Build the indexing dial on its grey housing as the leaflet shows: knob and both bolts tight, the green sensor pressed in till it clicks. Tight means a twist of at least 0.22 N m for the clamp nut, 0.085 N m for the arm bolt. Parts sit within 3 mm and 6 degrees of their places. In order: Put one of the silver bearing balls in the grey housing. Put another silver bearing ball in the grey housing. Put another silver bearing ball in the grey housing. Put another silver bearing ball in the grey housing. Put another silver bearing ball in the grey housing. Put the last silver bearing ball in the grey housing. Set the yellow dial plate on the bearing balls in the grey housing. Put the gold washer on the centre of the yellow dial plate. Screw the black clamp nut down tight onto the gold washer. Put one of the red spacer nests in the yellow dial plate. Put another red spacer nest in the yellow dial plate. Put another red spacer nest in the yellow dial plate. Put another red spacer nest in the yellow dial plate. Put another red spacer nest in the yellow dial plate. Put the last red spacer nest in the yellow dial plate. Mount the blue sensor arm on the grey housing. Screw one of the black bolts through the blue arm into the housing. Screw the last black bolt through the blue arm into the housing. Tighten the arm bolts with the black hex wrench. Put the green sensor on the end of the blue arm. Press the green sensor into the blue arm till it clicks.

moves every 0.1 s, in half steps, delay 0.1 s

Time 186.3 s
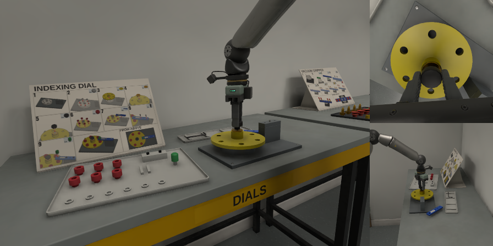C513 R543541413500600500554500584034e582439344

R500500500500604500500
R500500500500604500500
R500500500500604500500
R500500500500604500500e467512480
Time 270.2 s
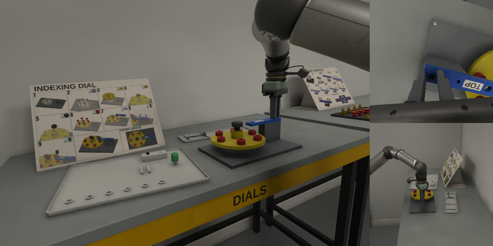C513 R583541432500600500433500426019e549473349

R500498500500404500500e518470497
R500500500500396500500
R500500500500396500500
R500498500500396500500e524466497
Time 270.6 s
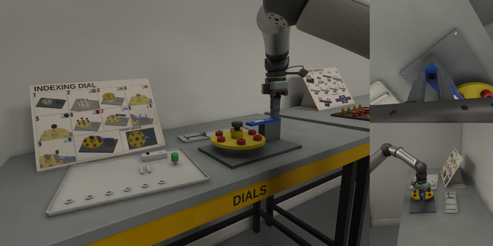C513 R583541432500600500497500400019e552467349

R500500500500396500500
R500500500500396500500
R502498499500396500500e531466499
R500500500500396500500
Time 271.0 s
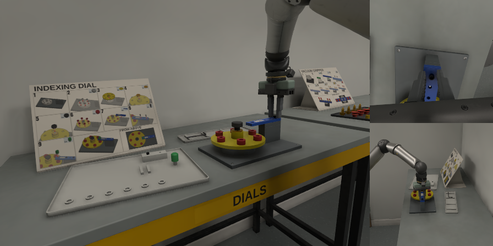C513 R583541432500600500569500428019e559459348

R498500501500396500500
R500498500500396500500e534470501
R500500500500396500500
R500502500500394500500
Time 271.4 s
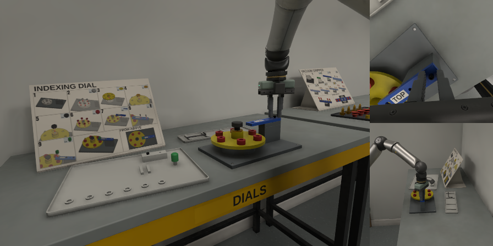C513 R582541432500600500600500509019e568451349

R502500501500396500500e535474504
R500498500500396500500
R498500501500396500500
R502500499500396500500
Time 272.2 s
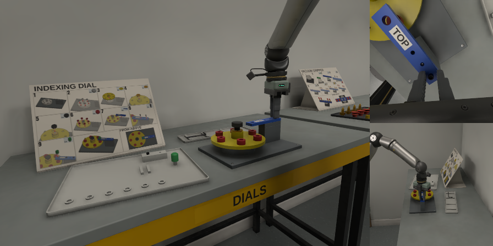C513 R583541433500600500488500599019e584441352

R500500500500396500500
R500498500500396500500
R500498500500396500500e524492505
R500500500500396500500
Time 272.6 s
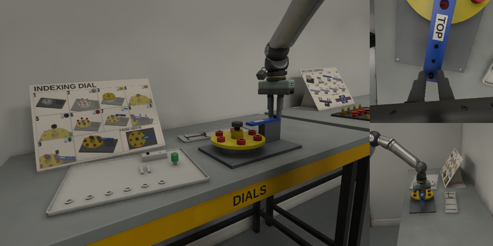C513 R583540433500600500427500568019e589439353

R500502500500420500500
R500500500501462502500
hold
R500500500500500500500
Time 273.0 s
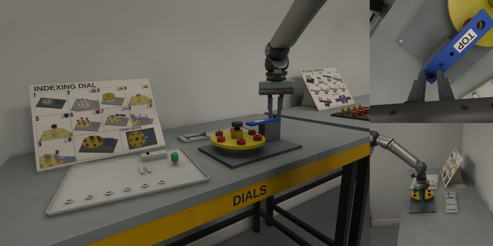C513 R582541433500600500404500528019e593438354

hold
R500500500500500500482
hold
hold
hold
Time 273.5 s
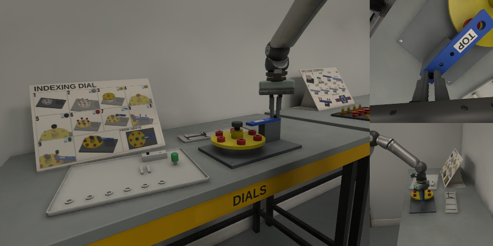C513 R583541433500600500404500528009e593438354

R500500500500524500500
R500500500500566500500
R500500500500594500500
R500500500500602500500e467510493
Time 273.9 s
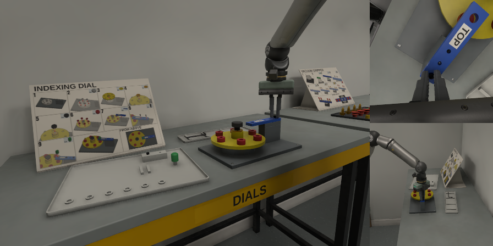C513 R583541433500600500413500549009e592439353

R498500501500604500500
R498500501500604500500
R498500501500604500500
R498500501500604500500
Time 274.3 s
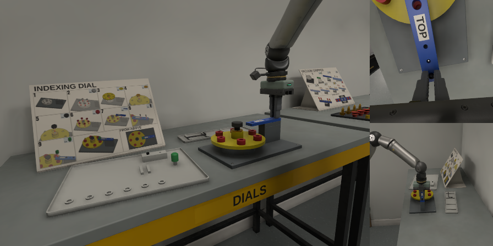C513 R583541432500600500484500599009e584441351

R499500502500604500500e463518494
R499500502500604500500
R499500502500602500500
R499500502500602500500
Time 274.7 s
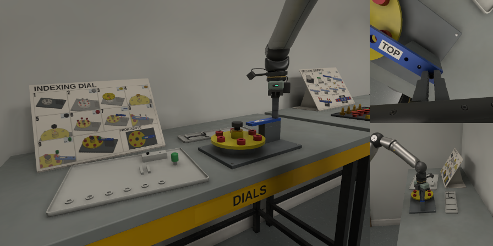C513 R583541432500600500550500586009e578444350

R499500502502604499500e459526495
R499500504502604499500
R499500504502604499500
R499500504502604499500
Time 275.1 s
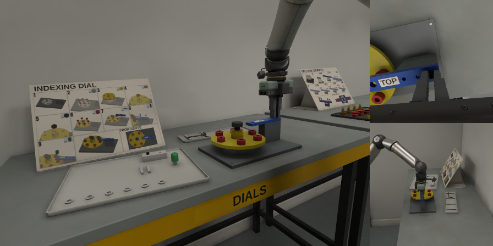C513 R583541432500600500597500525009e570449349

R501500504502604499500e462534499
R501500504500604500500
R501500504502604499500
R501500504502604499500e465536500
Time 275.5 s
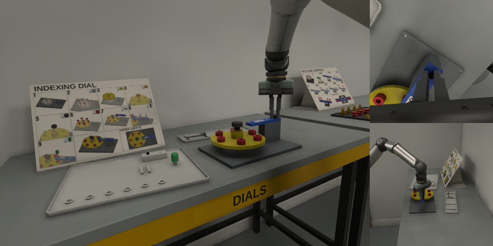C513 R582541432500600499580500440009e560457348

R501500504502604499500
R501500504500604500500
R503500503500604500500e469540501
R502500501501604498500
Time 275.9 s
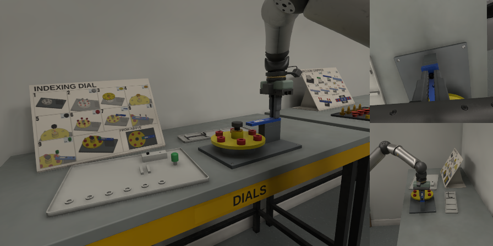C513 R582541432499600499514500401009e553466349

R502500501501604498500
R502500501500604500500e478536504
R502500501500580500500
R502500501499538498500
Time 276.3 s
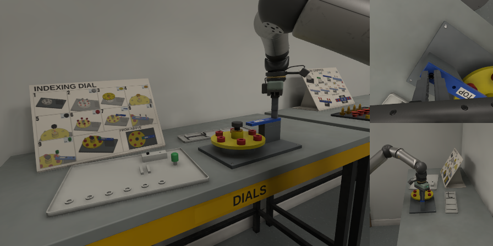C513 R582541432500600500447500415009e550471349

hold
hold
R502500499500498500510
hold
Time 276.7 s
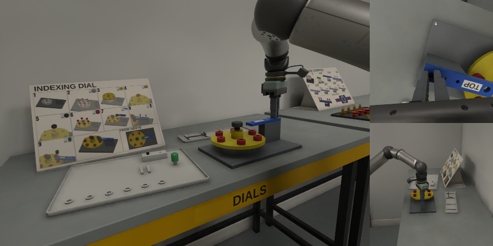C513 R582541432500600500434500425009e549473349

R500500500500500500500
R500502500
R500502500500492500500
R500500500500456500500
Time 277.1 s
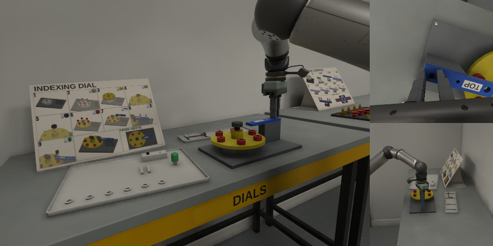C513 R583541433500600500436500423019e549473349

R500500500500416500500e515474496
R500500500500400500500
R500500500500398500500e522466496
R502498499500396500500
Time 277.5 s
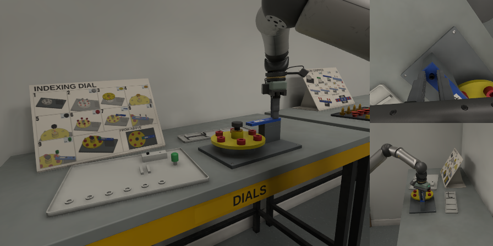C513 R582541433500600500490500400019e552468349

R500500500500396500500e527464498
R500500500500396500500
R500500500500396500500e529466500
R500498500500396500500
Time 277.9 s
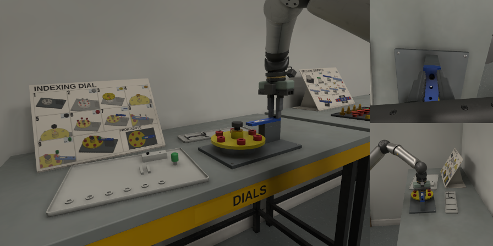C513 R583541433500600500564500423019e558460348

R500498500500396500500
R500498500500396500500e534470503
R500500500500398500500
R498500501500396500500
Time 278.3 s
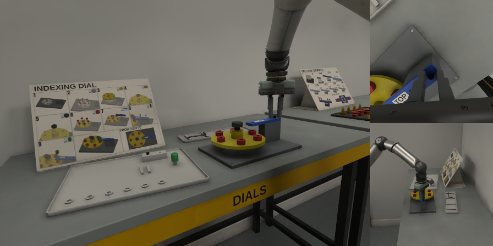C513 R583541433500600500600500492019e565453349

R500498500500396500500e535476504
R500498500500396500500
R500500500500396500500
R502500499500396500500
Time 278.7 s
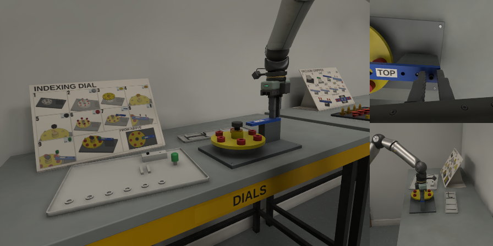C513 R582541433500600500576500566019e573447350

R500500500500398500500
R500500500500398500500e529486506
R500500500500396500500
R498500501500396500500
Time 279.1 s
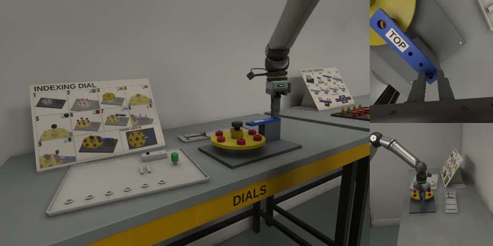C513 R583541432500600500496500600019e583442351

R500498500500398500500
R500498500500396500500
R500500500500396500500
R500500500500396500500e523492506
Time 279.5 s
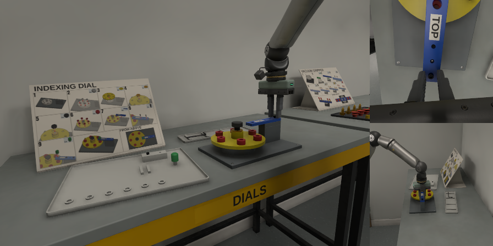C513 R583541433500600500433500575019e588440353

R500500500500404500500
R500500500500440500500
hold
hold
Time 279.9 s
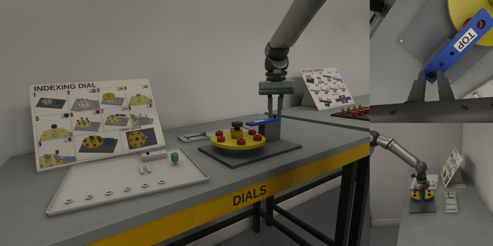C513 R583541433500600500404500528019e593438354

hold
R500500500500500500481
hold
hold
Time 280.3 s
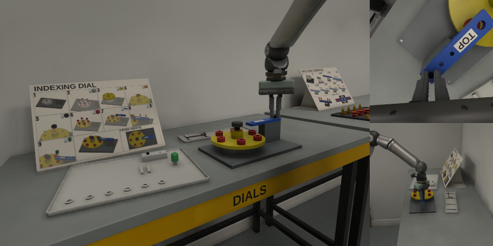C513 R583540433500600500404500527009e593438354

hold
R500500500500508500500
R500500500500544500500
R500500500500584500500
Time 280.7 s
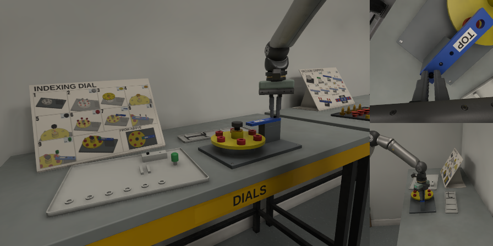C513 R583540433500600500406500534009e593438354

R500500500500600500500
R498500501500604500500e469510492
R498500501500604500500
R498500501500604500500
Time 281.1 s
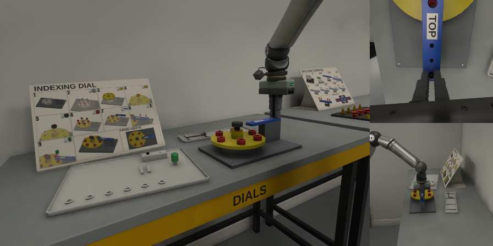C513 R583541432500600500455500589009e588440353

R498502501500604500500
R498502501500604500500e462518492
R499502502502604499500
R497502503502604499500
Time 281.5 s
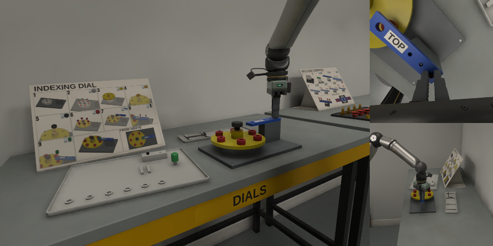C513 R583541432500600500542500591009e579444350

R497502503500604500500
R499502502500602500500e461524495
R499502504502602499500
R499502504502604499500
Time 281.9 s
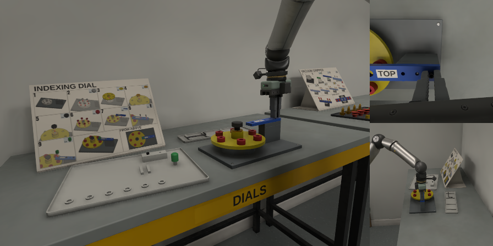C513 R583541432500600499594500535009e571449349

R499502504502604499500e460530497
R499502504502604499500
R501502504502604499500
R501502504502604499500e465536500
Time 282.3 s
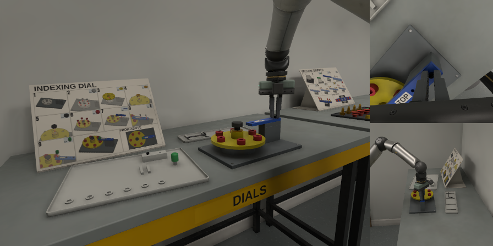C513 R582541432500600500591500458009e563455348

R501502504500604500500
R501502504500604500500
R503502503501604498500e465540502
R503502503501604498500
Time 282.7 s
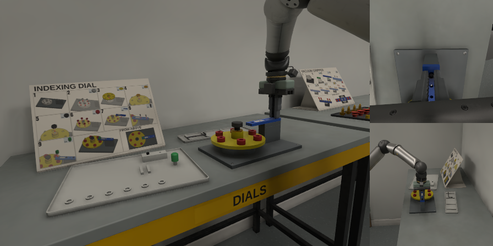C513 R582541432500600500534500406009e556462348

R503502503500604500500
R502502501500604500500e474540503
R502502501499604498500
R502502501499598498500
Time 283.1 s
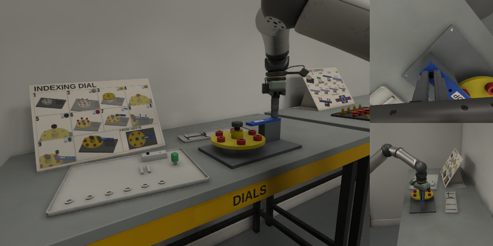C513 R582541432499600500465500406009e551468349

R502502501501560498500e486524502
R502502501502520499500
R502502499500504500500
hold
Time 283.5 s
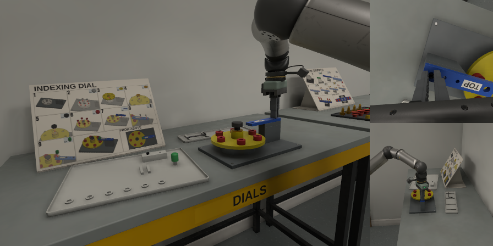C513 R582541433500600500434500425009e549473349

hold
R502502499500498500510
hold
hold
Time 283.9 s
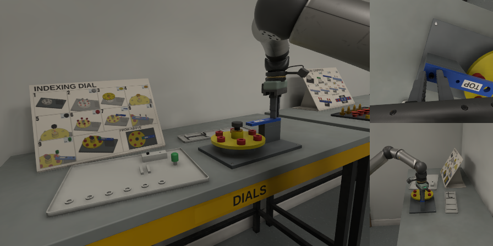C513 R583541432500600500434500425019e549473349

hold
R500500500500494500500
R500500500500456500500
R500500500500416500500e514476498
